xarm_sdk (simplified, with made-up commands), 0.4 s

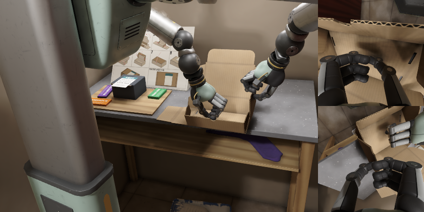R 458 -320 124, 23 42 -88, 13 88 45, 0, tips 0 0 145, 23 11 109, 0 11 108, -23 11 108. L 438 -169 17, 13 -32 -94, -8 94 -33, 0, tips 0 -1 144, 23 -11 108, 0 -12 108, -23 -11 108. Base. Camera -510 -555 594, 75 49 -45, 51 -86 -9
right.set_servo_cartesian([457.5, -320.2, 123.9, 152.8, 8.6, 167.0])
right.set_gripper_position(0)
right.move_thumb(0.0, 0.2, 144.7)
right.move_index(23.0, 11.1, 108.6)
right.move_middle(0.0, 11.2, 108.3)
right.move_ring(-23.0, 11.1, 108.5)
left.set_servo_cartesian([437.7, -169.3, 17.0, -160.7, 5.4, -173.3])
left.set_gripper_position(0)
left.move_thumb(0.0, -1.0, 143.5)
left.move_index(23.0, -11.0, 108.3)
left.move_middle(0.0, -11.6, 108.1)
left.move_ring(-23.0, -11.1, 108.3)
base.move(0.0, 0.0, 0.0)

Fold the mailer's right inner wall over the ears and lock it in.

right.set_servo_cartesian([487.8, -336.0, 148.3, 153.1, 15.7, 180.9])
right.move_thumb(0.0, 1.1, 144.4)
right.move_index(23.0, 11.0, 108.7)
right.move_middle(0.0, 12.0, 108.2)
right.move_ring(-23.0, 10.9, 108.7)
left.set_servo_cartesian([437.9, -164.6, 3.9, -161.6, 5.4, -173.4])
left.set_gripper_position(139)
left.move_thumb(0.0, 26.6, 152.9)
left.move_index(23.0, -11.5, 108.2)
left.move_middle(0.0, -11.6, 108.4)
left.move_ring(-23.0, -11.5, 108.2)
base.move(0.1, 0.0, 0.0)
